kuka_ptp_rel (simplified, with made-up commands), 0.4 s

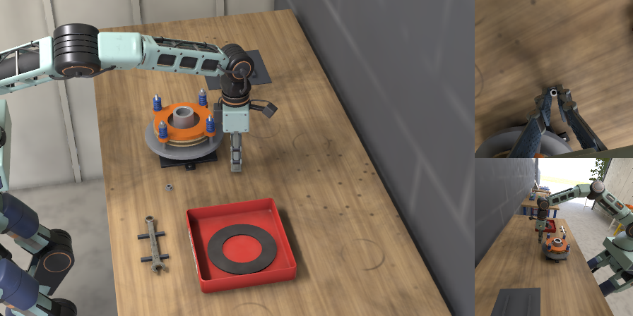R joints 36 59 48 71 -44 68 24, 636 -109 24, 0 0 -100, -17 -98 0, 13. Torso joints 330. Base. Camera 363 -1563 1231, 14 76 -63, 98 -19 -1

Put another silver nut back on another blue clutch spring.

PTP_REL {A1 0.33, A2 -0.75, A3 0.83, A4 -0.20, A5 0.15, A6 1.13, A7 -3.08}
GRIP(2.7)
